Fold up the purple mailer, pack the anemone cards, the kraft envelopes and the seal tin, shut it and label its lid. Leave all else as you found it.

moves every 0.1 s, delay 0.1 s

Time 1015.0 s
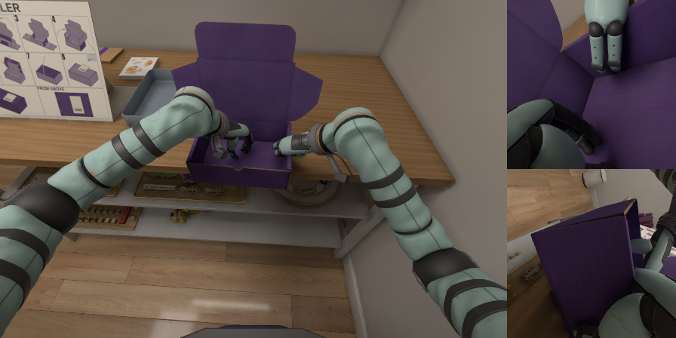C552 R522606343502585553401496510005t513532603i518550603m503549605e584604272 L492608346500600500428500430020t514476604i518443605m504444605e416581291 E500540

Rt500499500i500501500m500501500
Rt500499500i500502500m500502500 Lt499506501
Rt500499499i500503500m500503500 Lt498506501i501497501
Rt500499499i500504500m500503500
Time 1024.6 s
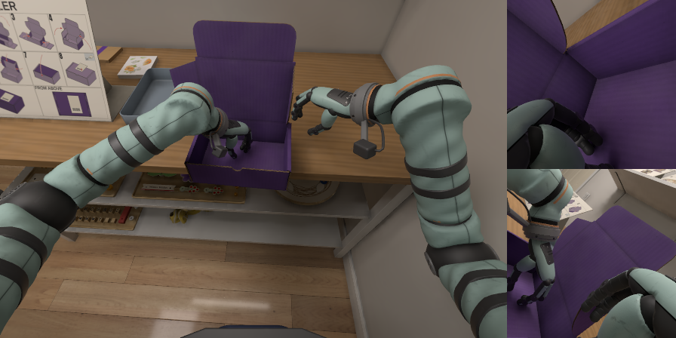C553 R526575334475593527438463569030t512518604i518561606m503560605e589597274 L491605344500600499428500431020t512476604i518443606m504443605e414579290 E500540

R466505488488507490500 L481453492501502498500e485480501
R460507501488506491500 L477456494502504497500
R458511514489506492500 L473469499504507494500
R461515523491505494500e459489518 L471481502505510491500
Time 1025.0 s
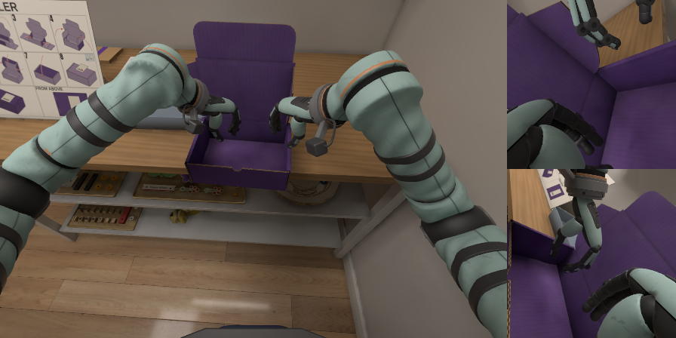C552 R513579330492599511442486580031t513517604i517560605m503561605e583586286 L484587342502600502426503433021t512477604i518444606m504443605e407570290 E500540

R469523526494503496500 L472489503506512489500
R477532523496502498500 L474493503507512489500
R488539516498501499500 L475495504507512489500
R495542509 L475495504507512489500
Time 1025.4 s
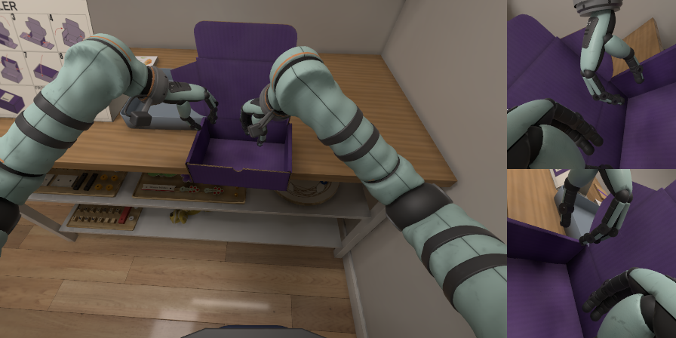C552 R500590340500600500446500584031t513517604i517561605m503561605e568584290 L472581344518598509418521447021t512477604i518444606m504443605e398574282 E500540

R499538505 L476496504507511489500
R500530503 L479497504506510490500
R500521501 L487498502504506494500
R501514499
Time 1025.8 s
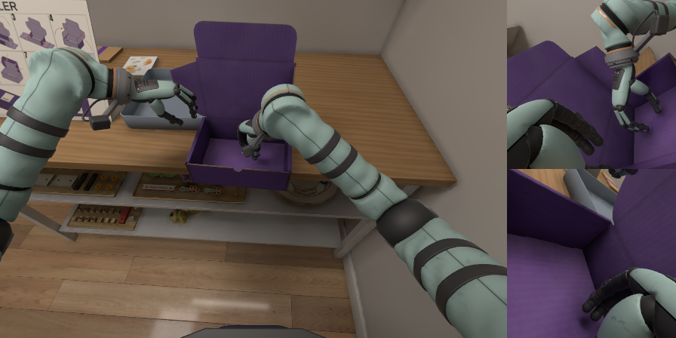C552 R498606343500600500446501584031t513517604i517561605m503561605e567592286 L462579346536592514415539464021t512477604i518444606m504443605e395580277 E500540

R502506498
hold
Ri501500500
hold
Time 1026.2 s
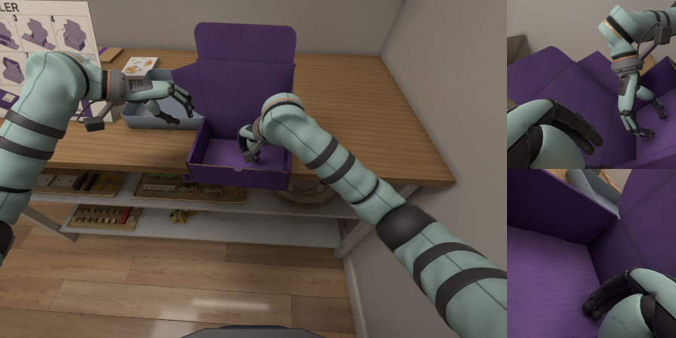C552 R498608344500600500446500584031t513518604i517561605m503562605e567593286 L461580347538591515415541466021t512477604i518444606m504443605e395581277 E500540

hold
R501506499t500499501i501500501
hold
L502498500
R501507499
L501499500
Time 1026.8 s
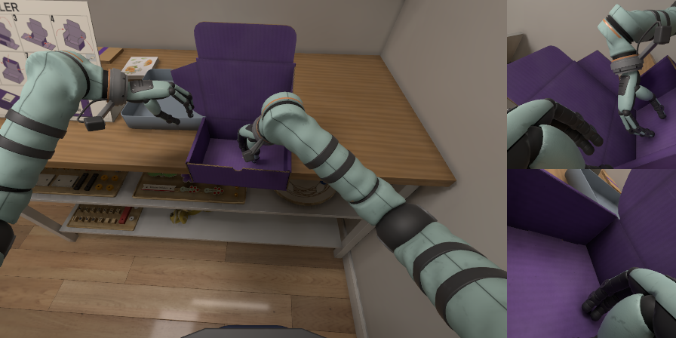C552 R498608344500600500446500584030t513518604i518561605m503561605e567593286 L461580347538591515415541466021t512477604i518444606m504443605e395581277 E500540

Rt500498500
hold
L495497503502500498500t500496500i500506499m500504500
L484493508506500495500
L475491515509500491500t500496500i500506500m500505500
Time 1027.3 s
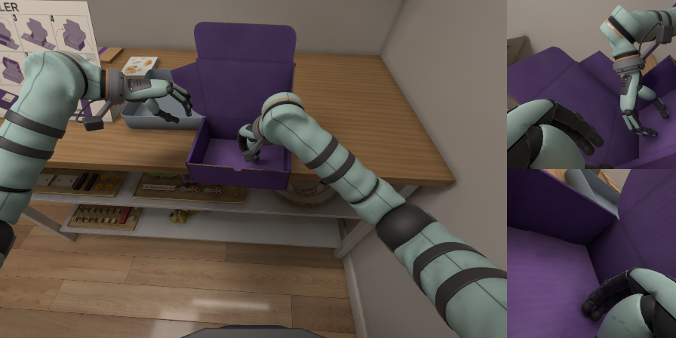C552 R498608344499600500446499584030t513518604i518561605m503561605e567593286 L459579348540590517416544467017t512476604i518447605m504445605e395582277 E500540

Rt500498501 L471490522510498488500t500496500i500504500m500505500
Ri500501500 L477490530507494488500i500504500m500505500
L490492538503489489500t500497500i500505500m500505500
L505495533500488491500t500496500i500505500m500505500
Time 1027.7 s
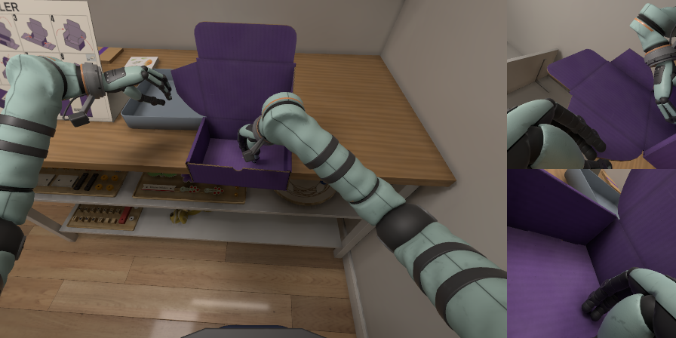C552 R498608344500600500446500584030t513518604i518561605m503561605e567593286 L449574360553579530427561468007t513472604i518452605m504451605e397585277 E500540

L519497518499491495500i500505500m500505500
L520498501499495498500t500496500i500504500m500505500
L513499486t500496500e500512492
L508501478t500495500
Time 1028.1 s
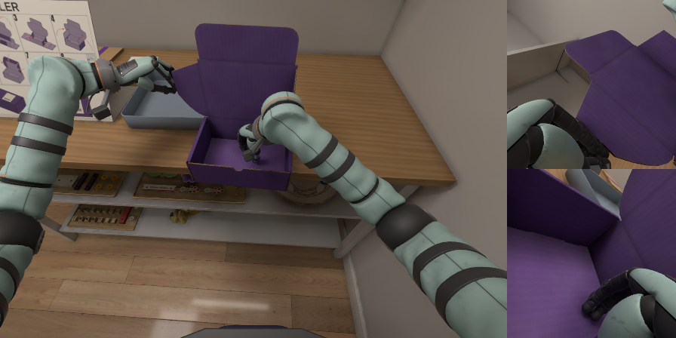C552 R498608344500600500446500584031t511517605i518560605m503561605e567593286 L454573366556576535436566460000t512469605i517461604m504457605e402586280 E500540

L506503476500500500500i500498501
Rt503500500i501502500 L507503476t501493498i500500499m500502499
L510503477t501494498i500501500
Rt503500500 L515502479t501494498
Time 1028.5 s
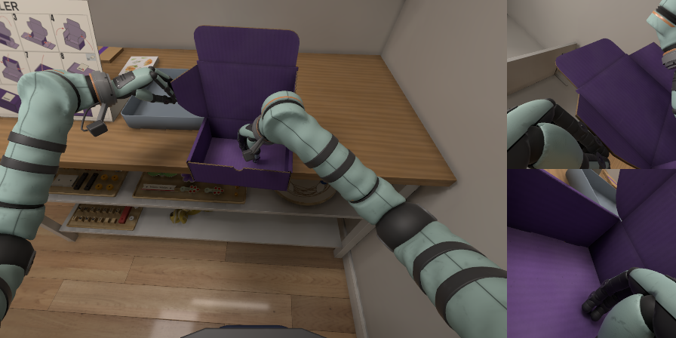C552 R498608344500600500446500584031t511517605i518561605m503561605e567593286 L456574355556575535437566460000t512467605i517460605m504459605e399591273 E500540

Rt504500501i500502501 L521499483
L527496489499499501500
L530495495498497503500
L531496502497495504500
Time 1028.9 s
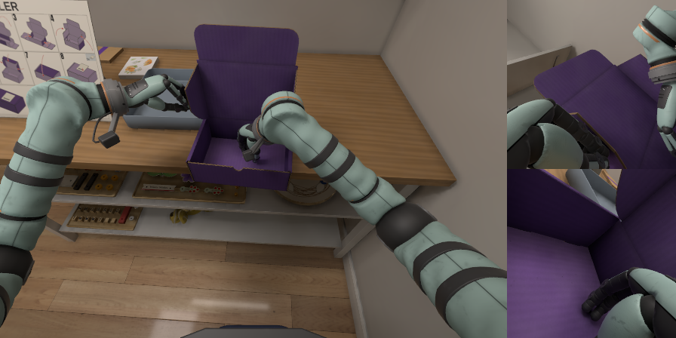C552 R498608344500600500446500584031t511517605i518561605m503561605e567593286 L465574349554576535436565458000t512466605i518460605m504459605e398593270 E500540

Rt504500500 L530496509496493505500
L528496516496492506500e519489523
Rt505500500 L524497521496492506500t501496498e522489524
L519499523496494504500i500502499
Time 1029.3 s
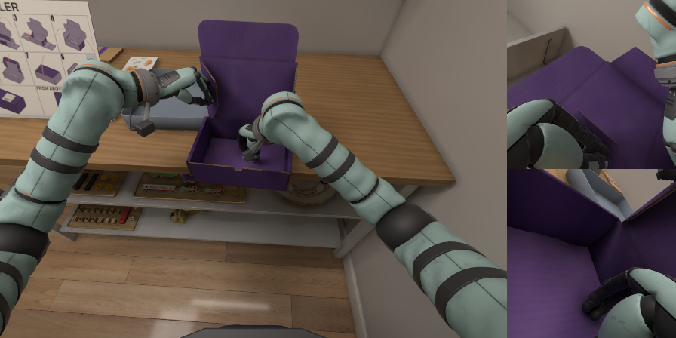C552 R498608344500600500446500584031t512517605i518561605m503561605e567593287 L477573354544582536436557448000t512466605i518459605m504460604e403589278 E500540

L514500524498496502500
L508500519499498501500
Rt505500500 L504500509t501495499
Ri499502500
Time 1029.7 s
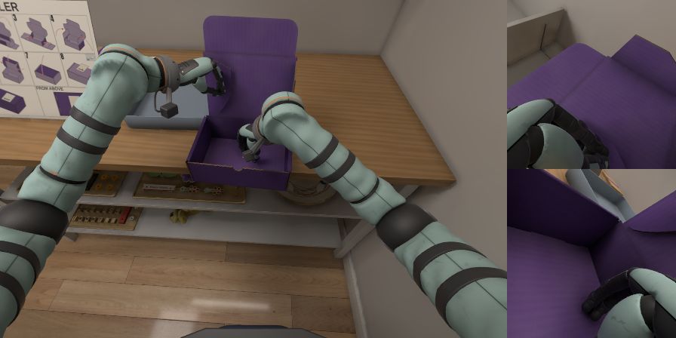C552 R498608344500600500446500584031t512517604i518561605m503561605e567593286 L481573363540585535437553443000t512467604i518459605m504461604e410585285 E500540

hold
Rt506501500
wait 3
Rt506501501m501500500
hold
L498499496
L495499487501501500500
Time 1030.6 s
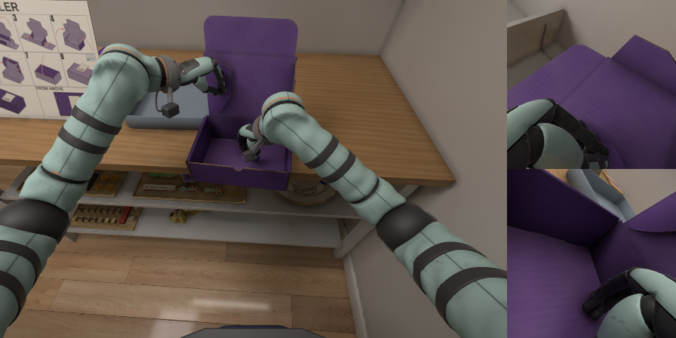C552 R498608344500600500446500584031t513518604i518562605m504561605e567593286 L482573363540585535437553443000t512466604i518459605m504460604e411585286 E500540

Rm499500500 L490499480502503498500
Ri499500500 L485499478503505496500
L480500480503507496500
L475501484504508495500
